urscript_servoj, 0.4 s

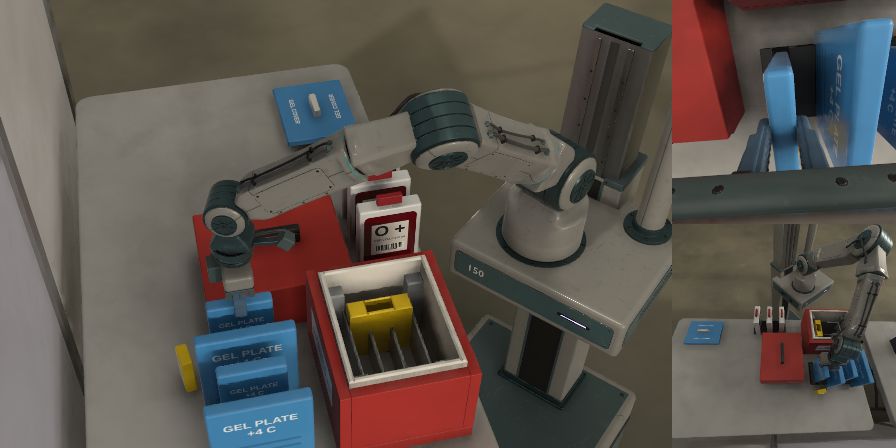R joints 9 47 -40 88 33 57 -18, 531 -326 191, 1 -1 -100, 64 77 0, 24. Torso joints 525. Base. Camera 1238 435 1391, -56 -44 -70, -61 79 -1
servoj([0.1587, 0.8116, -0.6921, 1.5414, 0.5847, 0.9946, -0.3224])
rq_move(200)
set_torso([0.525])
set_base([0.000, 0.000, 0.0000])

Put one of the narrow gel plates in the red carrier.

servoj([0.1437, 0.7622, -0.7154, 1.5237, 0.5480, 1.0539, -0.2969])
rq_move(224)
set_base([0.000, 0.000, 0.0001])
